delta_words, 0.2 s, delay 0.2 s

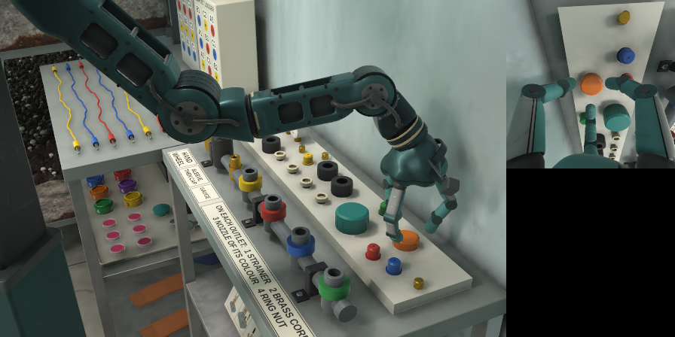R 227 546 777, 0 100 0, -98 0 19, 52, tips 0 -34 152, 30 17 152, -29 17 152. Base. Camera 1468, -2 48 87, 100 5 0

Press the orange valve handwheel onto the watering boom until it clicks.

R left 1 down 23 near 1 tipaway 0 open 1t500500500i500500500m500500500 B500500500
